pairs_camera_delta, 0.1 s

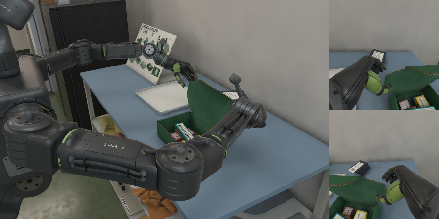R 257 24 967, -24 26 93, 94 -18 30, 47, tips 15 15 125, 21 78 125, 4 78 125, -13 78 121, -28 80 109. L 106 -117 1232, 40 88 -25, -86 26 -44, 47, tips 15 -16 125, 21 -78 125, 4 -78 125, -12 -78 121, -27 -80 109. Base. Camera 1437, -3 -88 -48

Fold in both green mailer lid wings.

R: position x=+0 y=+1 z=+9 rotation rx=+0.1 ry=+0.6 rz=+0.2 thumb thumb_x=+0 thumb_y=+0 thumb_z=+0 index index_x=+0 index_y=-1 index_z=+0 middle middle_x=+0 middle_y=+0 middle_z=+0 ring ring_x=+0 ring_y=+0 ring_z=+0 little little_x=+0 little_y=+0 little_z=+0 | L: position x=+7 y=+6 z=-1 rotation rx=+0.1 ry=-0.1 rz=-0.2 grip=+1 thumb thumb_x=+0 thumb_y=+0 thumb_z=+0 index index_x=+0 index_y=+0 index_z=+0 middle middle_x=+0 middle_y=-1 middle_z=+0 ring ring_x=+0 ring_y=+0 ring_z=+0 little little_x=+0 little_y=+0 little_z=+0 | base forward=+0 left=+0 turn_left=+0.0
